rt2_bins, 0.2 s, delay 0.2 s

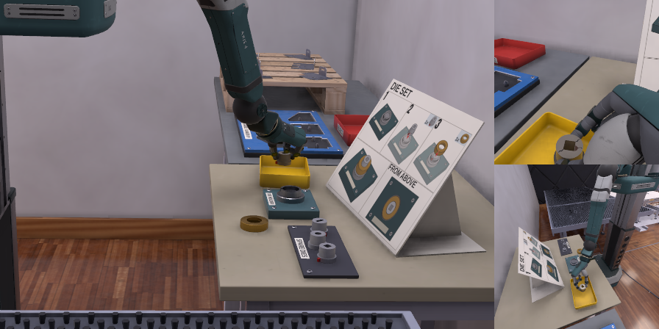R 536 483 62, -3 62 -78, 100 5 0, 14, tips 15 27 124, 15 66 125, 6 45 63. Camera 252 -1343 600, 10 95 -29, 99 -9 4

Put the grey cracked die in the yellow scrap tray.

0 128 128 123 128 128 128 255 127 123 129 127 132 129 128 128 128
